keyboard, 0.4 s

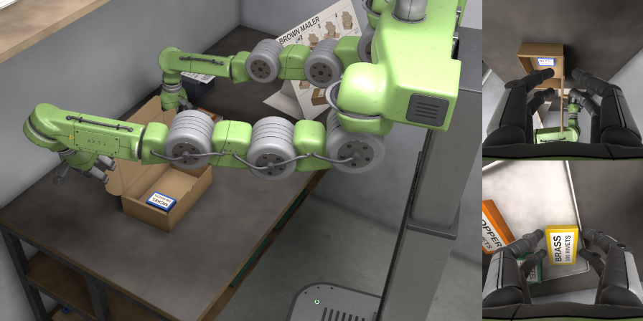R -219 1180 1517, -6 100 3, -70 -2 -71, 58, tips 19 -37 147, 18 37 146, -18 36 146, -18 -36 146. L -351 985 1081, 22 88 41, -88 0 47, 26, tips 19 21 146, 18 -21 147, -18 -21 147, -18 21 147. Base. Camera 1202, 0 66 75, 100 0 0

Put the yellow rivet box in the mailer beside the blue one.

R> x8 thumb 0 8 0 middle 0 -6 0 ring 0 6 0
